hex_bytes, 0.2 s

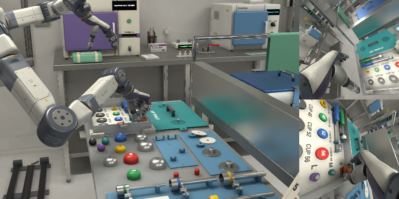R -31 485 1326, 31 94 -16, 45 0 89, 11, tips 16 28 124, 16 64 125, 7 45 63, -10 43 56, -22 42 51. L -204 232 1551, 0 100 0, -88 0 -47, 96, tips 15 12 123, 21 -106 124, 4 -106 125, -13 -107 122, -28 -104 102. Base. Camera 526, 0 29 96, 100 1 0

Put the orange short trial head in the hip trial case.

80A806824800800800FFF800800800800800800800800800800800800800800800800800800800800800000800800800800800800800800800800800800800800800800800800
